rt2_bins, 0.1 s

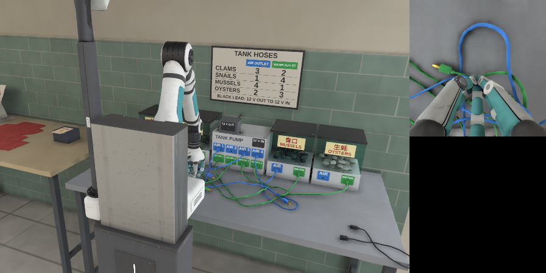R 437 52 55, 0 0 -100, 81 59 0, 0, tips 0 -11 149, 7 -4 150, 6 7 151, -2 1 148, -11 -3 148. Base. Camera -838 -469 751, 88 32 -34, 35 -94 2

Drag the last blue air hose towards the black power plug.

0 128 128 128 128 128 128 193 128 128 128 128 128 128 128 128 128 128 128 128 128 128 128 128 128 128
